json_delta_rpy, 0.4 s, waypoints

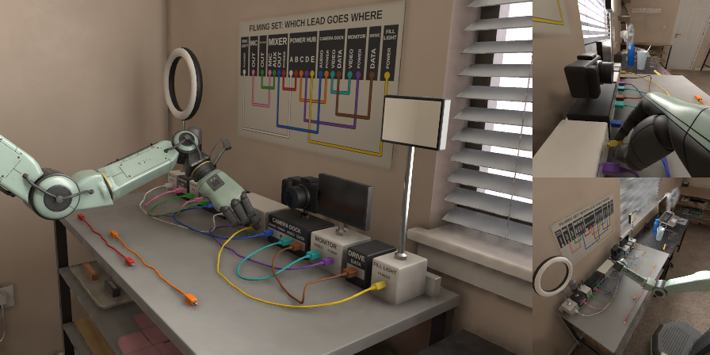R 817 26 845, 55 -4 -83, -6 -100 0, 0, tips 17 45 148, 23 70 151, 8 54 76, -13 51 67. Base. Camera 332 -1006 1217, 44 87 -22, 89 -45 3

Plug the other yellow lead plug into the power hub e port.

{"arm": {"position": {"x": 8.7, "y": 3.2, "z": -3.1}, "rotation": {"roll": 0.1, "pitch": -0.9, "yaw": -1.4}, "thumb": {"thumb_x": 8.8, "thumb_y": 26.1, "thumb_z": -10.1}, "index": {"index_x": 4.0, "index_y": -29.7, "index_z": -13.6}, "middle": {"middle_x": -0.1, "middle_y": -0.7, "middle_z": 0.4}, "ring": {"ring_x": 0.0, "ring_y": 0.0, "ring_z": -0.2}}, "base": {"forward": -0.1, "left": 0.0, "turn_left": 0.0}}
